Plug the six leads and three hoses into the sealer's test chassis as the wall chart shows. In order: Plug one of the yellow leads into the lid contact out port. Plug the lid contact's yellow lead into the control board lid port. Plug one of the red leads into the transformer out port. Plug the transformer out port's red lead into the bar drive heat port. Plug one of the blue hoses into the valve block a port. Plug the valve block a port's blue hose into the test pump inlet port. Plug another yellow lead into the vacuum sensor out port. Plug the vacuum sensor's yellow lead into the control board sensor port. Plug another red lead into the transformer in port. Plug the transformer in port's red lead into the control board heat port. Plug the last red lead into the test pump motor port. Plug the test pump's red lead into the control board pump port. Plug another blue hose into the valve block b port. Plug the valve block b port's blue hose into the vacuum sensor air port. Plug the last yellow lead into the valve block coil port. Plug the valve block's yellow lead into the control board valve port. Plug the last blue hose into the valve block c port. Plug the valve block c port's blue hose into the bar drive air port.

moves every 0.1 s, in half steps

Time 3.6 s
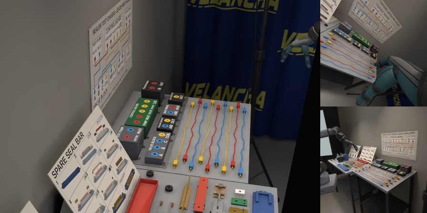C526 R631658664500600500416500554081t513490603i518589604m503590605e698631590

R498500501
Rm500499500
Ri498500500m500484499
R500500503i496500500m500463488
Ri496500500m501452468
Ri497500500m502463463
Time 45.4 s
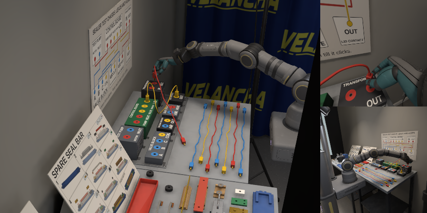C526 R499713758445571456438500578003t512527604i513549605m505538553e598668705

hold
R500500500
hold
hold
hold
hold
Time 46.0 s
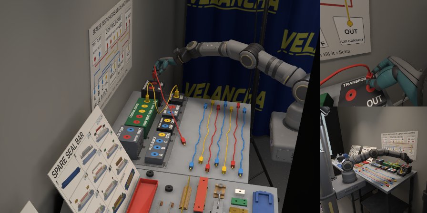C526 R499713758445571456438500578003t512528604i514549606m505538553e598668705

hold
hold
R500504500497500499500
R500508500495500497500
R503510501492500496500
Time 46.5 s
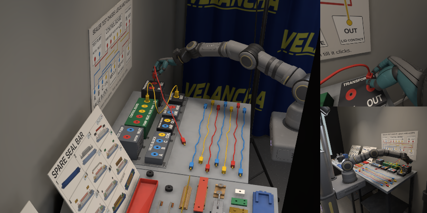C526 R499713758445571455438502578003t512528604i514549606m505538553e598668705

R503512501492500496500
R503512501
R500510500
R500510500498500501500
R500510500
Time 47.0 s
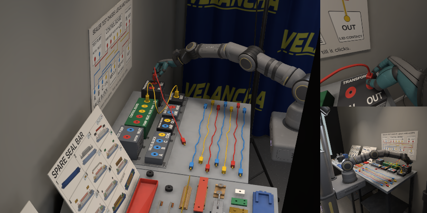C526 R500716758446570453438505578003t512528604i514549606m505538553e598671706

R500510500t505523490
R500508500
hold
hold
hold
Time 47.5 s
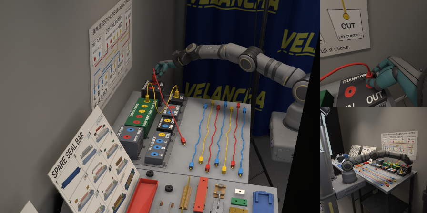C526 R500717758446570453438505578003t514528604i514550606m505538553e598672706

hold
hold
R502500499
Rt504524490i504474488
R501506497t504532483i506467480
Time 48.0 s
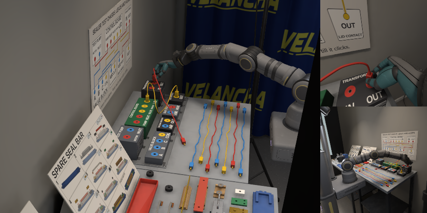C526 R500717758446570453438505578003t514529604i514550606m505538553e598671706

R501516497t505533483i507466479
R503524495
R504530494
R503530495
R503526495
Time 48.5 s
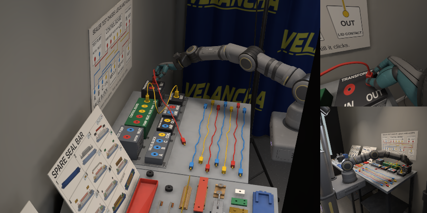C526 R500719758445569453438504578002t515529604i513550606m505538552e598671706

R500526494t504532482
R501522491
R501520491
R504514492
R503514495
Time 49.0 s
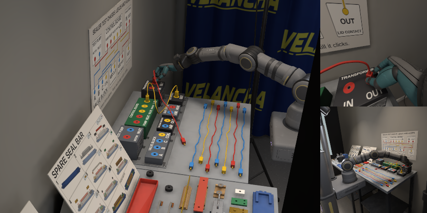C526 R500720757445569454438504579001t515530604i513551606m505538552e598671706

R501514496t503530484i508464479
hold
R500514494
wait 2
R499508496
R497502499t501524489i505471486
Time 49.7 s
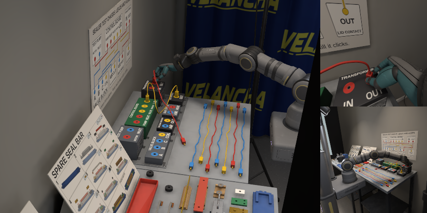C526 R500720757445569453438504578002t515530604i513551606m505538552e598671706

R497498499t500508497i501489497
R498498501t501500500i500501500
Rt501499500i500502500
Rt501499500i500502500
Rt501499500i500502500
Rt500495499i500505499m500500501
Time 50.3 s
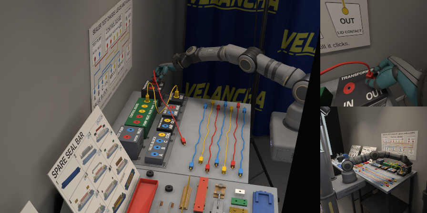C526 R500720757446570453438505578006t515527604i513554606m505538552e598672706

R500498500t499494500m500500502
Rt498495500i500503499m500499506
Rt498498501i499500500m500500505
R503494503m500500505
R509486508m500500502
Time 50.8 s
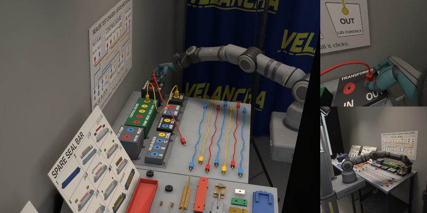C526 R500720757446570453438505578013t513522605i513557606m505537558e598672706

R521472519i500499500m500500502
R531458526m500500502
R539438523500496500500
R542422514500492500500m500500502
R539406492500486500500e528432497
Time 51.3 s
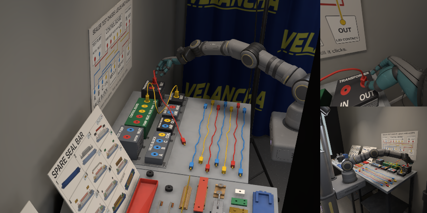C526 R505712761446570452437505577012t513522605i513557606m505537561e600667707

R534400468500482500500
R528410438500476500500m500500501
R527432414501472502500
R526466393503470501500
R527498376501470502500
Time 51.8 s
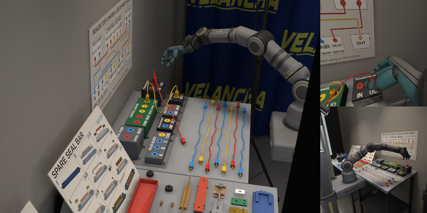C526 R511697750453570446427504568012t513522605i513557606m505537562e606651702

R530522366500470500500
R530538360500468500500
R532546359500468500500
R532550357502468499500
R532550357502468499500
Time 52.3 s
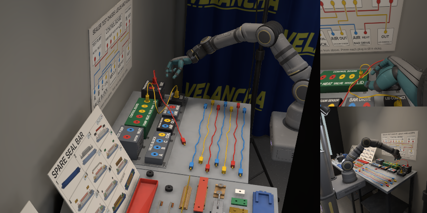C526 R517703724464570438415502552012t513522605i513557606m505537562e611640694

R532550357502468499500
R532550357500470500500
R532550357500470500500e512482479
R532550359500470500500
R530548360501468502500
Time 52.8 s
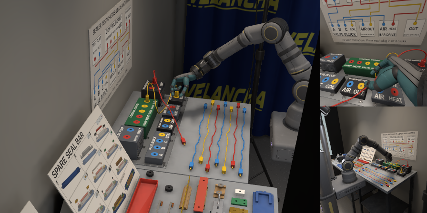C526 R523712697476570433406502535012t513522605i513557606m505537562e613635689

R530552366501468502500
R528558371501470502500
R522570386500470500500
R514580401500470500500
R503582423500470500500
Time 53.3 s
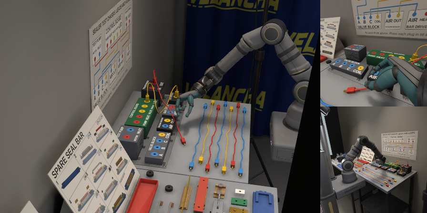C526 R528724673489570430401501516012t513522605i513557606m505537562e610636687

R491574446501470502500
R482556470501476502500
R481538485501482502500
R484520497500488500500
R489510499
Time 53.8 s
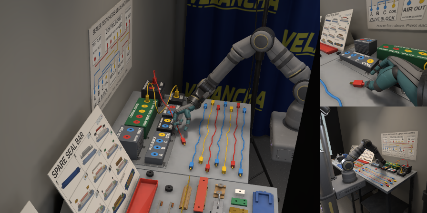C526 R526735666500570429400500500012t513522605i513557606m505537562e602645689

hold
hold
hold
hold
R502502493500496500500
R505508484500492500500
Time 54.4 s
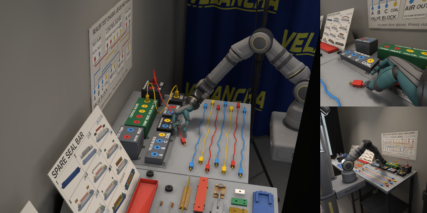C526 R526735666501571429400500498012t513522605i513557606m505537562e601646689

R509516470502488499500
R513524462502484499500
R513530462502486499500
R511532469500488500500
R508528479
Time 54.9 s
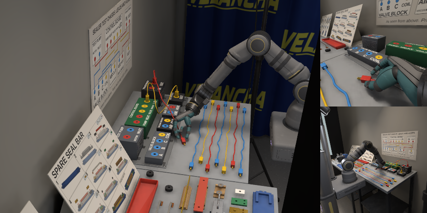C526 R528740660508571430401500490012t513522605i513557606m505537562e599648688

R504522486
R502514493
hold
hold
Rt500504500i500496500
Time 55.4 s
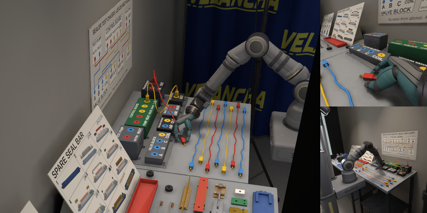C526 R528742658508571430401500488012t513522605i513557606m505537562e598650688

Rt499506500i500494500
Ri500494500
Rt500506500i501493500
hold
Rt500509497i501491497m500500499
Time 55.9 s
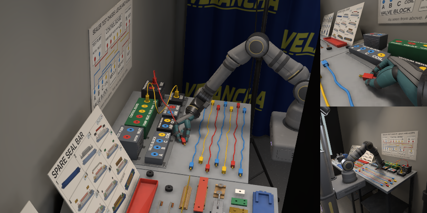C526 R528742658508571430401500489005t513527605i513551607m505537562e598650688

Rt501517493i503483492m500500497
Rt501520492i503480491
Rt500513495i502488495m500500497
Rt500510497i499491497m500500497
Rt501511497i494489496
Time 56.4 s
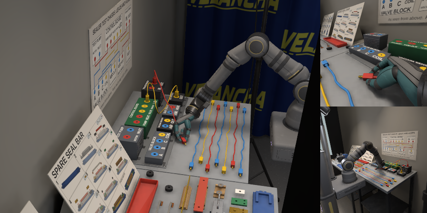C526 R528742658508571430401500489003t512528604i515550606m505537558e598650688

Rt501510497i499489496m500500497
hold
Rm500500498
Rm500500498
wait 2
R500496500m500501498
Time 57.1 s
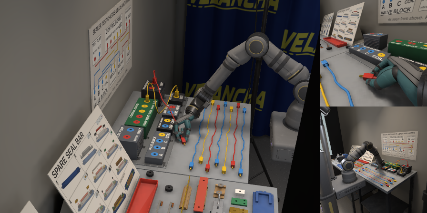C526 R528742658508571430401500489003t513528604i513550606m505537554e598650688

R500488500503500501500
R501474502508498504500
R501456504514498504500
R506442513521496506500
R510434524528494508500
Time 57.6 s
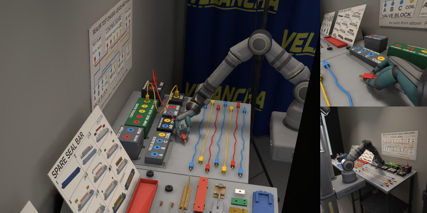C526 R528738659508575434401499488004t513528604i514550605m505538552e601645686

R515436541535492512500
R523444558542490514500t502511497
R528456575547490514500t502513496i502487496
R532464586549490516500t502516494i502485494
R534470592549490516500t502518493i503483493
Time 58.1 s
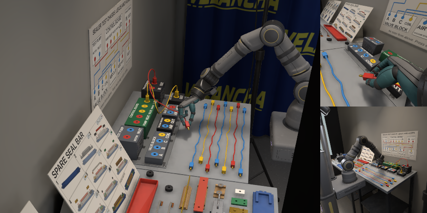C526 R532728670503590456402495481004t513528604i513550606m505538552e610635681

R535474596551490515500t502516495i502485494
R535474596551490515500t502513496i502487495
R535476596551490515500t501510497i500489496
R536476593551490515500
R536478593549490516500
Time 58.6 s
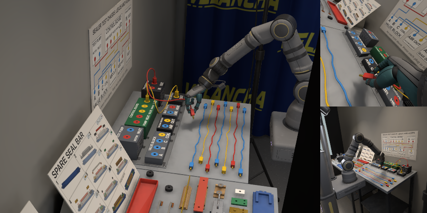C526 R539724689495599488404492473004t513528605i513550605m505538552e619629680

R531478591549490516500
R523478589551490515500
R503480581551490515500
R481480571551490515500
R454480561551490515500
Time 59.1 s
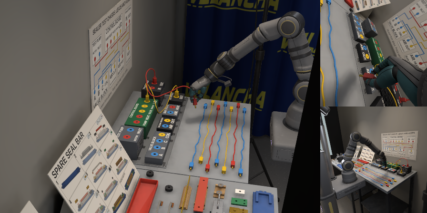C526 R542720706484597520407492464004t513528605i513550605m505538552e625626679

R433480553551490515500e482512516
R420482547551490515500t501514496i502487496
R415486542549490516500t502516494i503485494
R423498535545490515500t502518493i503483493
R433514528540492512500t502520492i503480491
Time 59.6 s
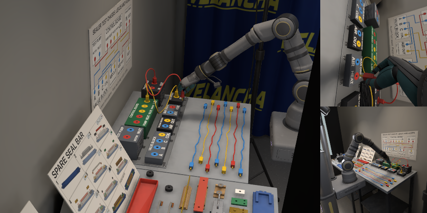C526 R528716716473584548410496456003t513528604i514550605m505538552e620629683

R450530520535494510500t502522491i503479490
R464542514528496510500t503523491i503478490
R478540509523496507500t503522491
R487532506516498505500i501478490
R493520504t504519493i503481492
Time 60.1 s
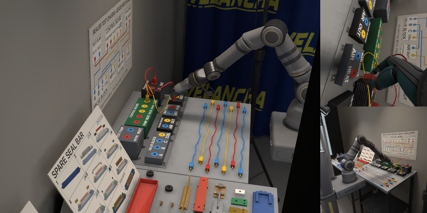C526 R521723719467572561412500452003t511528604i513550605m505538552e609635677

R497512503505500503500t503513496i502487495
R499508503t503510497i502489496
R500504500503500501500
hold
hold
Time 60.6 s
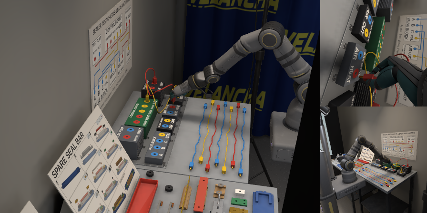C526 R520724719466570563412500452004t511527604i514550605m505538552e607636675

hold
hold
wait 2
R499500503494500502500
R499500503487500504500
R499500504477500505500
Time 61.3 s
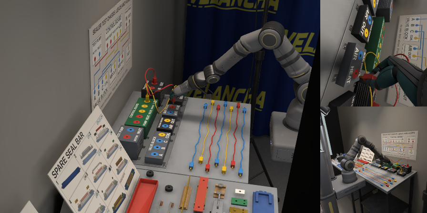C526 R520725719466571561412499452004t512527604i514550605m505538552e607636676

R500500506469500508500
R501500508469500508500
R500500506473498509500
R499500504481498506500
hold
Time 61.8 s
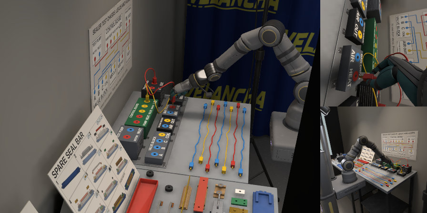C526 R520725720462579548413486453004t512527604i514550605m505538552e609636684

hold
hold
hold
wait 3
R501502502
hold
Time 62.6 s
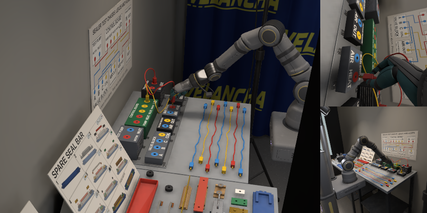C526 R520725720461580546413485453004t512527604i514550605m505538552e609636685

hold
hold
hold
hold
R498504501501500496500
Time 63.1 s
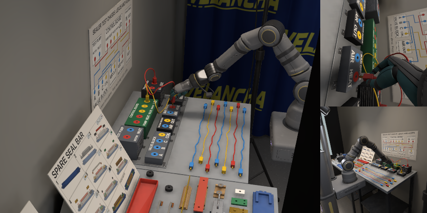C526 R520725720461580546413485453004t512527605i514550605m505538552e609636685

R498508501502502493500
R498510501
R500510500501500496500
R500510500499500498500
R500510500
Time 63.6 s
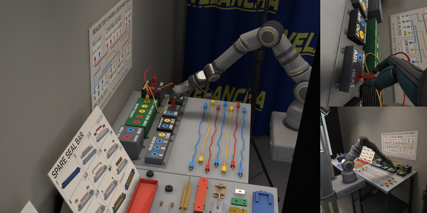C526 R520727720464581547412488454004t512527605i514550605m505538552e609637685

R500510500
R500508500
R500506500
hold
hold
hold
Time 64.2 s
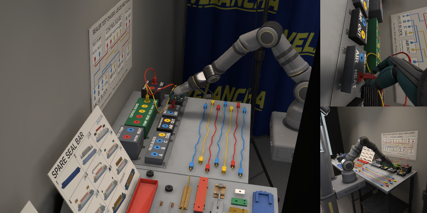C526 R520729720464581547412488454004t512527604i514550605m505538552e608638685

R501510502t502516494i502485494
R501516502t502518494i502484494
R503524503t502519493i502482493
R504526505t504522491i503479490
R503526503t505525489i505475488
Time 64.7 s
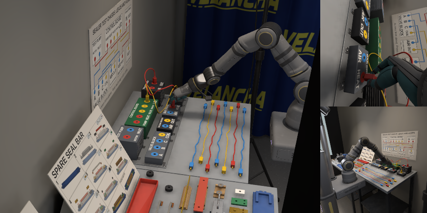C526 R520731720464581547412487454002t509529604i513550605m505538552e607639685

R503524503t507527487i506472485
Rt508530485i506469482
R504518507t509532483i507466480
R504516507
R506514504t511531483i507467480
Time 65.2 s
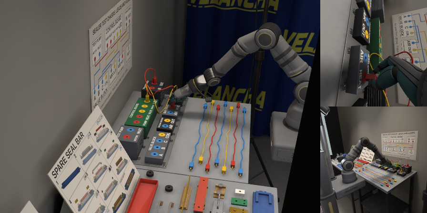C526 R520732720463580547413487453001t507531603i513550606m505538552e606639685

hold
R502514506
hold
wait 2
R499504504
R497500503t509524489i505473487
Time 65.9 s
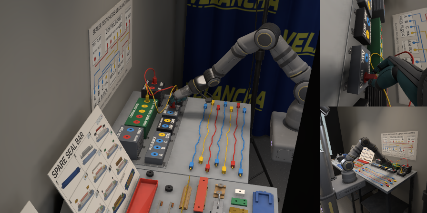C526 R520732720463581547412487453001t508531603i513550606m505538552e606640685

Rt503509498i501490497
R497498503t499500500i500501500
Rt500499500
Rt500499499i500502500
Rt501499499i500502499
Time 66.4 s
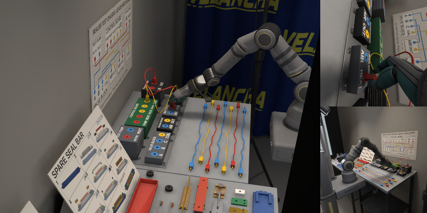C526 R520732720464581547412488454005t507528604i513553606m505538552e606640685

R498500501t501495500i500505500m500500501
Rt503494501i499506500m500497503
Rt504495501i500503500m500497505
R500498500m500499507
R503494497i500499500m500501506
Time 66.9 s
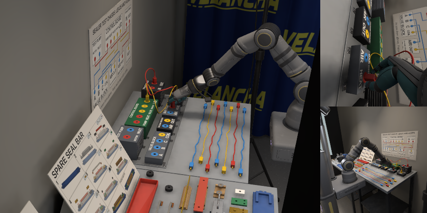C526 R520732720464581547412488454012t511522604i513557605m505535557e606640685

R506486494m500500503
R513470483t501500500m500500502
R521452472m500500502
R525434460496502499500
R528426449489504497500
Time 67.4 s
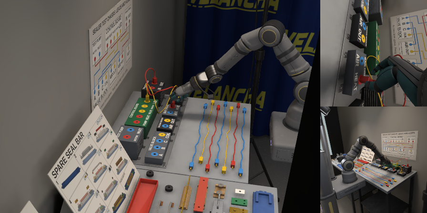C526 R522726716464581547412488454012t512522604i513557606m505536562e610635683

R525430440477508495500
R521444428468510493500
R515464417462514491500
R514484405456516489500
R511500398452516488500
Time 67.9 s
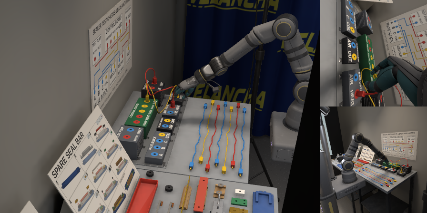C526 R526717702470590532409483463012t512522604i513557606m505536562e621628680

R512510393450516489500
R511514391448516489500
R513514391448518489500
R513516391448518487500
R513516391450518487500
